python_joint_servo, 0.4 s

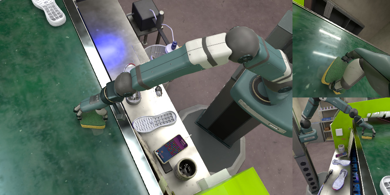R joints 43 41 85 16 14, 571 -448 325, 12 8 -99, 58 -81 0, 69, tips 16 3 124, 21 86 126, 5 87 125. Torso joints 741. Camera 811 -144 1356, -38 -18 -91, -61 79 10
arm.servo_j([0.754, 0.713, 1.487, 0.279, 0.246])
arm.gripper.move(0.069)
arm.move_thumb(0.016, 0.003, 0.124)
arm.move_index(0.021, 0.086, 0.126)
arm.move_middle(0.005, 0.087, 0.125)
torso.move(0.741)

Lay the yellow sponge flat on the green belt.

arm.servo_j([0.709, 0.692, 1.527, 0.260, 0.242])
arm.gripper.move(0.053)
arm.move_thumb(0.015, 0.010, 0.124)
arm.move_index(0.021, 0.082, 0.126)
arm.move_middle(0.005, 0.085, 0.125)
